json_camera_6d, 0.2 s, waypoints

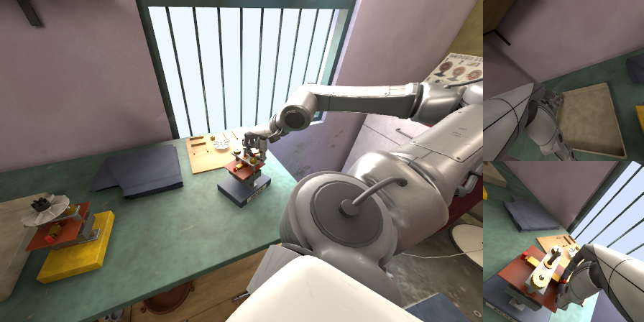R 45 -13 636, -4 76 65, -72 -47 50, 1, tips 18 38 122, 19 62 124, 7 49 68, -11 46 60. L -601 99 230, 0 78 62, 81 37 -46, 104, tips 9 10 133, 25 -112 135, 6 -113 135, -11 -113 131. Base. Head -54 38. Camera 497, 0 -78 -62
{"right": {"position": [0.045, -0.013, 0.636], "rotation": [-0.692, 0.449, -0.566, -0.721, -0.475, 0.505], "gripper": 0.001, "thumb": [0.018, 0.038, 0.122], "index": [0.019, 0.062, 0.124], "middle": [0.007, 0.049, 0.068], "ring": [-0.011, 0.046, 0.060]}, "left": {"position": [-0.601, 0.099, 0.230], "rotation": [0.591, -0.502, 0.632, 0.807, 0.368, -0.462], "gripper": 0.104, "thumb": [0.009, 0.010, 0.133], "index": [0.025, -0.112, 0.135], "middle": [0.006, -0.113, 0.135], "ring": [-0.011, -0.113, 0.131]}, "base": [0.000, 0.000, 0.000], "head": [-0.938, 0.672]}

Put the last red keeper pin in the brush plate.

{"right": {"position": [0.045, -0.014, 0.635], "rotation": [-0.692, 0.449, -0.566, -0.721, -0.475, 0.505], "gripper": 0.004, "thumb": [0.018, 0.035, 0.122], "index": [0.019, 0.065, 0.124], "middle": [0.007, 0.048, 0.068], "ring": [-0.011, 0.046, 0.061]}, "left": {"position": [-0.601, 0.099, 0.230], "rotation": [0.591, -0.502, 0.632, 0.807, 0.368, -0.462], "gripper": 0.104, "thumb": [0.009, 0.010, 0.133], "index": [0.025, -0.112, 0.135], "middle": [0.006, -0.113, 0.135], "ring": [-0.011, -0.113, 0.131]}, "base": [0.000, 0.000, 0.000], "head": [-0.938, 0.672]}
